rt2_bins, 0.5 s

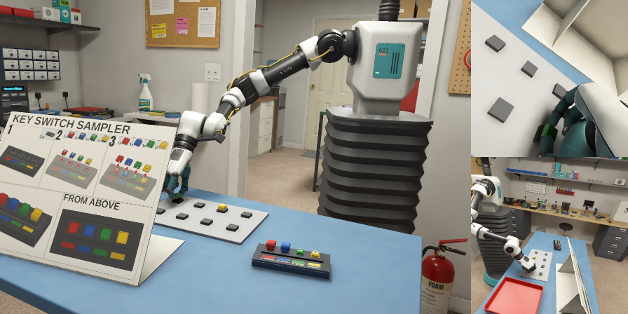R 388 -602 872, 0 0 -100, 96 -27 0, 6, tips 18 32 107, 18 60 108, 7 44 64, -10 42 56, -22 41 51. Base. Camera 1339 -319 1234, -96 -13 -23, -14 99 4

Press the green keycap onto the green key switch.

0 164 177 160 128 128 132 255 128 128 128 128 128 128 128 128 128 127 129 128 128 128 128 128 128 128
